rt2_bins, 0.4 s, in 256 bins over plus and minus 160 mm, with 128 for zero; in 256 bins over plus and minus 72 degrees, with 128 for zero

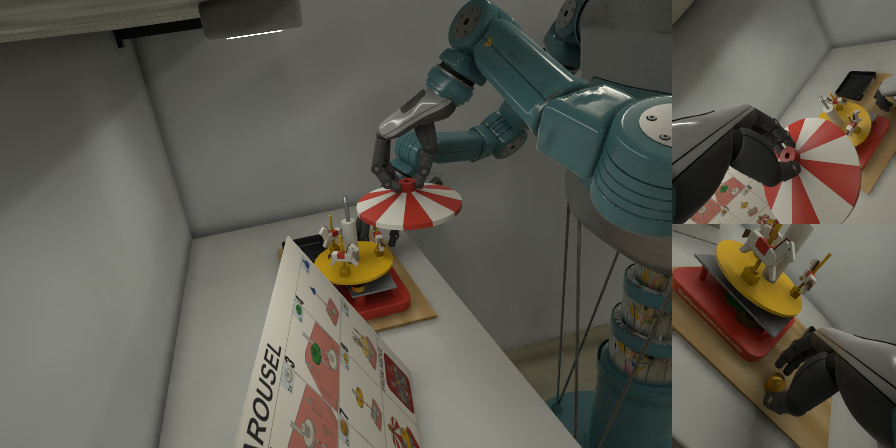R 507 -207 840, 0 0 -100, 98 21 0, 38, tips 15 20 124, 24 73 126, 6 73 126. L 490 46 1084, 1 0 -100, -98 18 -1, 17, tips 15 -31 124, 25 -62 125, 6 -63 125. Base. Camera 624 678 1338, -3 -90 -44, -99 9 -13

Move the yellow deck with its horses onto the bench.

0 130 132 167 128 127 127 155 128 128 128 128 128 128 128 128 128 100 188 100 128 128 132 250 128 128 128 128 128 128 128 128 128 128 128 128
